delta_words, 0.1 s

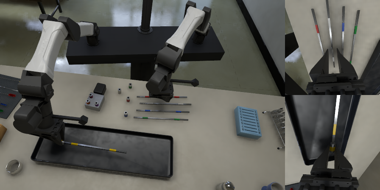R -256 686 250, -8 95 -29, -11 -30 -95, 15. L 164 690 467, 0 100 -1, 2 -1 -100, 25. Camera 747, 6 82 57, 100 -7 0

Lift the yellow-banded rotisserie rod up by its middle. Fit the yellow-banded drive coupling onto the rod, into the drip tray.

R down 1 close 10 L right 0 tipaway 0 open 1
